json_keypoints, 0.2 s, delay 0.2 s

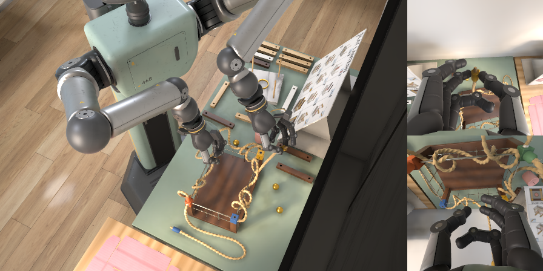R 415 18 220, 35 22 -91, -55 84 0, 15, tips 0 -16 145, 23 20 147, 0 16 146, -23 -21 97. L 546 158 321, 59 17 -79, 35 -93 6, 11, tips 0 15 144, 23 -25 146, 0 -14 148, -23 22 97. Base. Camera 990 -337 1442, -46 25 -85, 56 83 -6
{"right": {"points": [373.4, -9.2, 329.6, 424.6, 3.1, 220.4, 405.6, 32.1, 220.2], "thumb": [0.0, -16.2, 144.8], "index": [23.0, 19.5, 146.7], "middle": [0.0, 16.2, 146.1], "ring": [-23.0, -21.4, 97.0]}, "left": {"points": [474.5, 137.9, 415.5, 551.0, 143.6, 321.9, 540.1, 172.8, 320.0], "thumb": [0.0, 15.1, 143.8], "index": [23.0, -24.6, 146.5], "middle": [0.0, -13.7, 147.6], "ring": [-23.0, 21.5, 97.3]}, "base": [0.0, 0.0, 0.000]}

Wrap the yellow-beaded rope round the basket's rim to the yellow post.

{"right": {"points": [373.2, -9.3, 329.9, 424.4, 3.1, 220.7, 405.3, 32.2, 220.5], "thumb": [0.0, -16.6, 144.5], "index": [23.0, 19.8, 146.7], "middle": [0.0, 16.3, 146.1], "ring": [-23.0, -21.5, 97.6]}, "left": {"points": [478.3, 140.8, 428.5, 553.0, 151.6, 334.6, 546.0, 170.3, 333.3], "thumb": [0.0, 8.6, 141.3], "index": [23.0, -24.2, 146.4], "middle": [0.0, -4.9, 144.4], "ring": [-23.0, 21.6, 98.3]}, "base": [0.1, 0.0, 0.000]}
